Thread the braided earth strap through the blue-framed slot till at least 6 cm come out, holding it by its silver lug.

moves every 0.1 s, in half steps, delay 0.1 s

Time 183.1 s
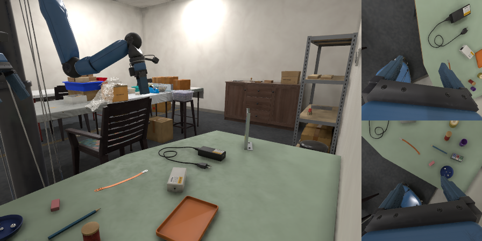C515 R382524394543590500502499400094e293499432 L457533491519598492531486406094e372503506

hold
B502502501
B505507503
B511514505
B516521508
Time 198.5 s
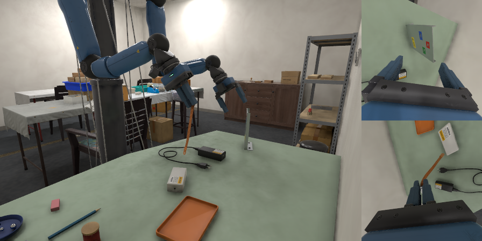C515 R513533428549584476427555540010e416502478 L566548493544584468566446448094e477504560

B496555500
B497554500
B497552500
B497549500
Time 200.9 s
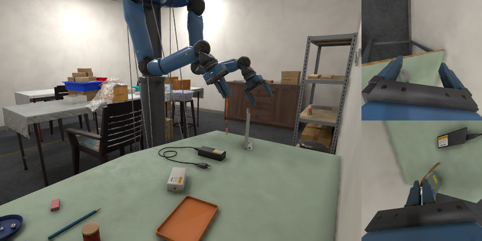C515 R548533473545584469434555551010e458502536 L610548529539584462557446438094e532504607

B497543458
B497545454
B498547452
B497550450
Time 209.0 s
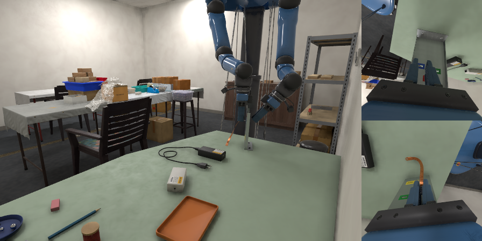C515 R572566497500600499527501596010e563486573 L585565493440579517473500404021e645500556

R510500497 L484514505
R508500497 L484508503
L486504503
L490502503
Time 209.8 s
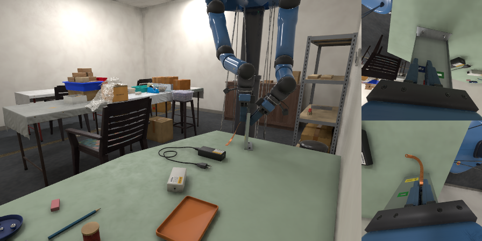C515 R574566496500600499527501596010e564485572 L581569494440579517473500404021e643500556

hold
hold
hold
hold
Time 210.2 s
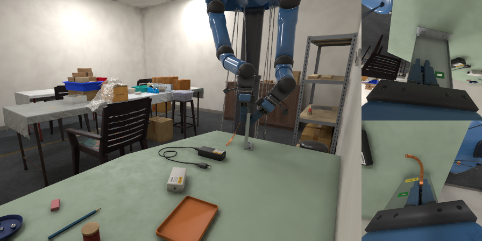C515 R574566496500600499527501596010e564485572 L581569494440579517473500404011e643500556

hold
hold
R500498502502500500514
hold
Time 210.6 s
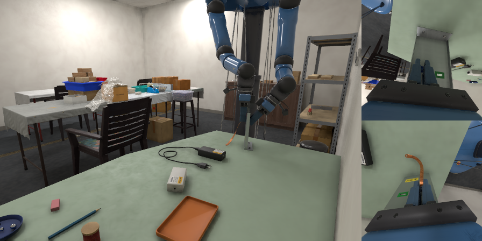C515 R574566496500600500527500596010e564485572 L581569494441579517473500404011e643500556

hold
hold
hold
hold
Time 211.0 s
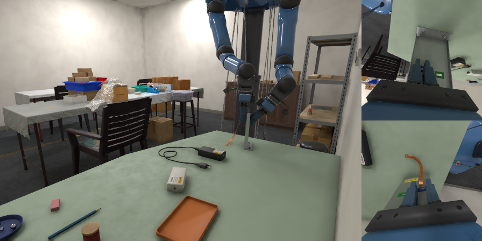C515 R574566496500600500527500596024e564485572 L581569494440579517473500404011e643500556

R498494500500500500504 L506500500
R496486500 L514500497
R494478502498500500508 L524500494
R490472503496500500500 L533500491
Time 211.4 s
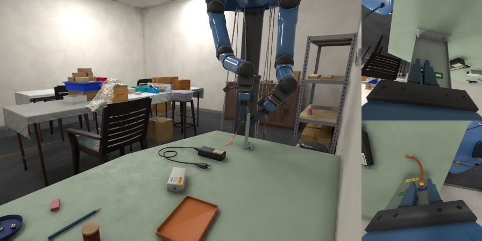C515 R573564496500600500527500596035e563485573 L583569493440579517473500404011e644500556

R484472503492500501505 L541504489
R478474504486500499500 L549512486
R470474502478500500504 L551518486
R458472503468500500500 L549522488
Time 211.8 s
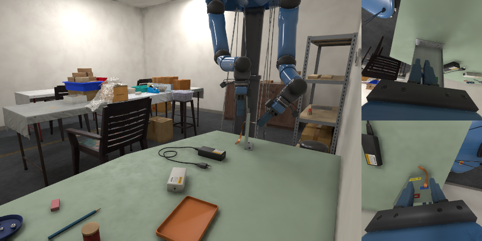C515 R568557497500599489527511596045e560492583 L594571490440578517473500404011e647500554

R454472503464500501504 L537528491
R456474503464500503500 L518534495
R458476503464500503505 L496538500
R458476503464500501500 L480542505
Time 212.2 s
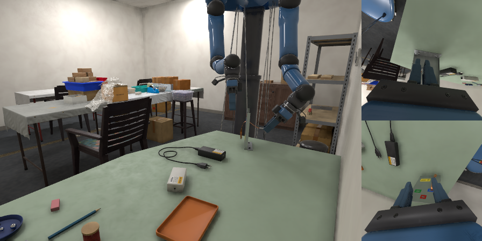C515 R559552498499593462526536589054e557500600 L598579489440578517473500404011e647498550

R462478501468500500500 L475538508
R470484500476500502500 L477530508
R482490501486500501500 L484518503
L494508500
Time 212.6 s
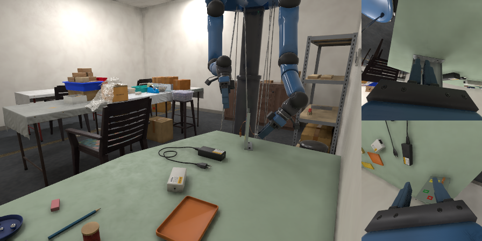C515 R552548498499584446526552581054e555502609 L593585490440579517473500404011e645496546

R500498500498500500503
hold
hold
hold
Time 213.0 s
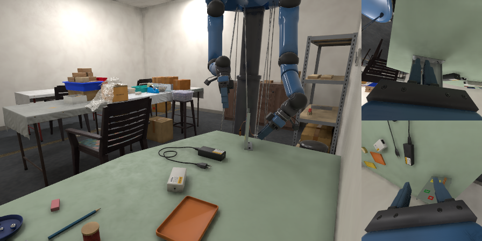C515 R552548498499584446526553581057e555502610 L593586490440579517473500404011e645496546

hold
hold
hold
L500498500500500500517
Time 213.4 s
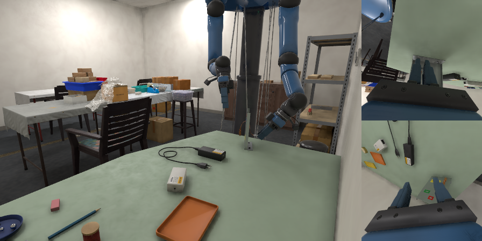C515 R552548498499584446526553581057e555502610 L593586491440579517473500404011e645496546

hold
hold
hold
hold
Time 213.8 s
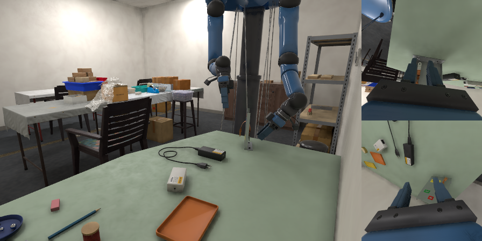C515 R552548498499584446526553581057e555502610 L593586490440579517473500404028e645496546

hold
L506498500500500500506
L514492497
L520484495498500500512
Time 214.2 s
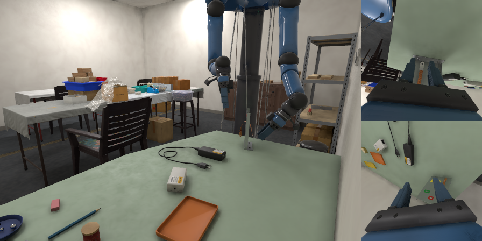C515 R552548498499584446526553581057e555502610 L595585490441579517473500404034e645497547

L521478490496500502500
L523464486490500505511
L525448480481500507500
L524438478475500510512
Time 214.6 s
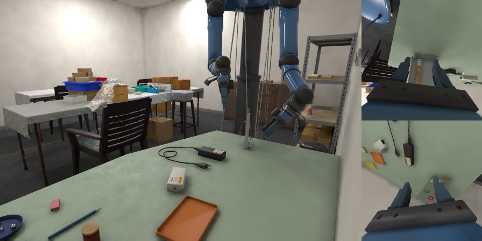C515 R552548498499584446526553581057e555502610 L600577487438578510473491404057e649499553

L522434476473500512500
L518440479477500512506
L513454483483500509500
L507472489488500507500
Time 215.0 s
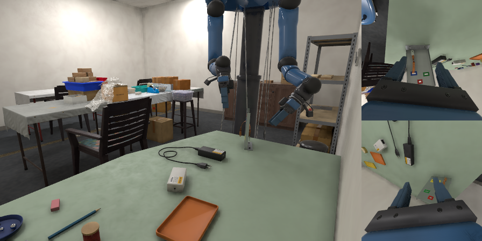C515 R552548498499584446526553581057e555502610 L604564483432573497475473407075e652502561

L504486494
L502496498498500500500
L500498498498500500500
hold
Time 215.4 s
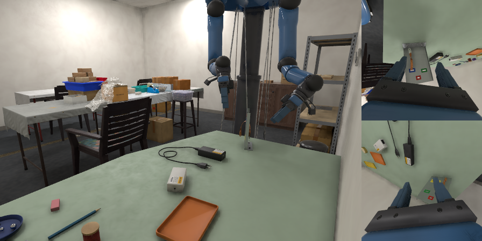C515 R552548498499584446526553581057e555502610 L605563482431572495475470408075e652502562

hold
hold
hold
hold
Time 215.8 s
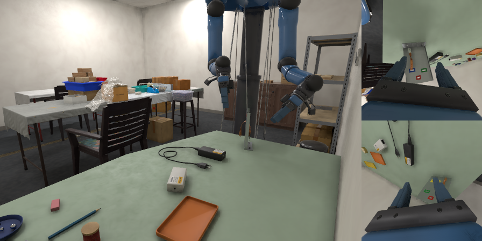C515 R552548498499584446526553581057e555502610 L604563482431572495475469408075e652502562

hold
hold
hold
hold
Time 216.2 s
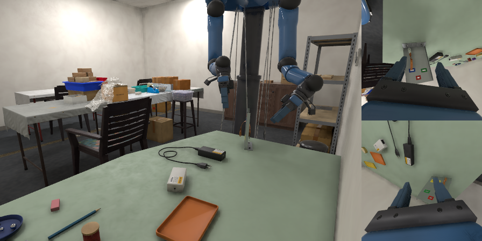C515 R552548498499584446526553581057e555502610 L604563482431572495475469408075e652502562

done
